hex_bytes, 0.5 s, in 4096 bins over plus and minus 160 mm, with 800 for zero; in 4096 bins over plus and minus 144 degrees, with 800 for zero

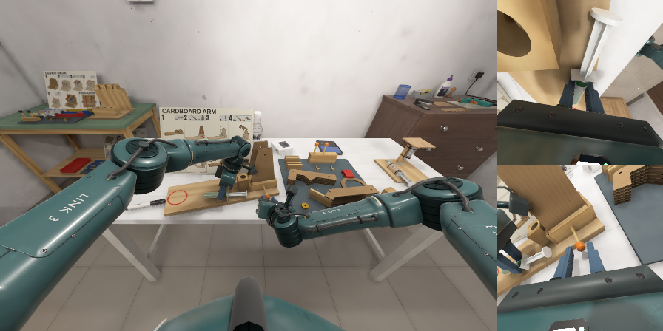R 72 476 405, -12 48 87, 97 25 -1, 26. L -107 479 434, -37 91 -17, 2 -18 -98, 20. Base. Head 0 38. Camera 515, 0 61 79, 100 0 0

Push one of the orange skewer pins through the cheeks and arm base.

7FF81780C8477E57D7C38800800800800800800FF7800800800800800
